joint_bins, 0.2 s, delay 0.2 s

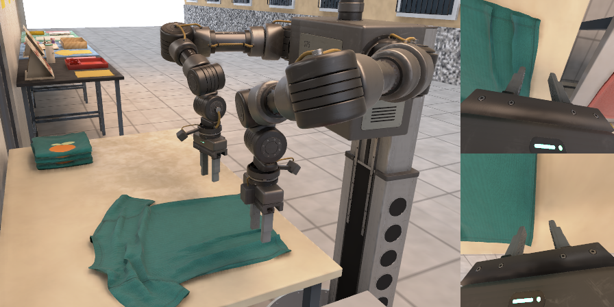R joints 92 15 -110 121 -72 -8 -4, 400 -109 79, 1 1 -100, 32 -95 -1, 47. L joints 96 37 -114 133 -72 -10 5, 384 245 94, 1 0 -100, -3 100 0, 47. Torso joints 750. Base. Camera 701 972 583, -30 -88 -36, -95 31 1

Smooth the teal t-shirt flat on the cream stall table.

129 125 126 136 130 124 147 108 131 119 119 135 133 121 144 110 128 128 128 128
